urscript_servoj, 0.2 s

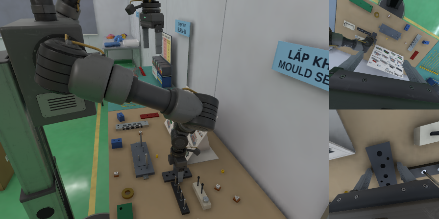R joints 67 17 -120 83 -51 -18 -12, 447 -166 14, 0 1 -100, -21 -98 -1, 70. L joints 153 -6 -118 102 -37 53 -151, 384 -42 584, 0 0 -100, 0 100 0, 110. Torso joints 914. Base. Camera 80 -771 728, 39 80 -46, 90 -44 0
servoj([1.1769, 0.3039, -2.0876, 1.4565, -0.8921, -0.3057, -0.2168]) # right
rq_move(93) # right
servoj([2.6690, -0.1066, -2.0536, 1.7887, -0.6422, 0.9287, -2.6276]) # left
rq_move(0) # left
set_torso([0.914])
set_base([0.000, 0.000, 0.0000])

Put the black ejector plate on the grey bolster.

servoj([1.1765, 0.3031, -2.0875, 1.4538, -0.8924, -0.3040, -0.2176]) # right
rq_move(160) # right
set_base([0.000, 0.000, -0.0001])
